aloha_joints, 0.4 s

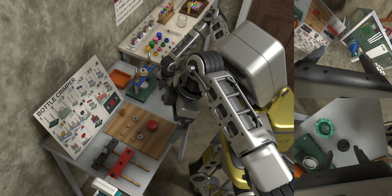R joints 54 93 -92 119 70 -56 -11, 263 -412 838, 0 0 -100, -69 72 -1, 66. L joints -19 147 73 101 136 -97 64, 316 120 1349, 29 -1 -96, 0 100 -1, 110. Torso joints 463. Base. Camera 386 533 1953, -1 -63 -78, -100 3 0
[-0.326, 2.561, 1.278, 1.765, 2.379, -1.689, 1.122, 1.00, 0.940, 1.621, -1.613, 2.078, 1.224, -0.978, -0.198, 0.60, 0.463, 0.000, 0.000, 0.000]

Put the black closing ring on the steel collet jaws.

[-0.326, 2.561, 1.278, 1.765, 2.380, -1.689, 1.122, 1.00, 0.876, 1.533, -1.657, 1.987, 1.157, -0.886, -0.156, 0.60, 0.464, 0.000, 0.000, 0.000]
